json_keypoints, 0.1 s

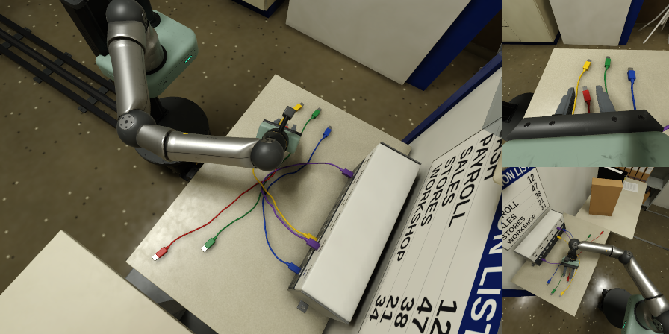R 622 5 843, -14 78 -61, 99 17 0, 40. Base. Camera 758 -433 1569, -19 34 -92, 84 55 3
{"arm": {"points": [637.8, -88.9, 916.0, 591.9, -0.5, 842.6, 651.1, 9.7, 842.5]}, "base": [0.0, 0.0, 0.000]}

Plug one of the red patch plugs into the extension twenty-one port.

{"arm": {"points": [638.9, -87.7, 914.1, 592.4, 0.3, 840.7, 651.5, 10.8, 840.4]}}
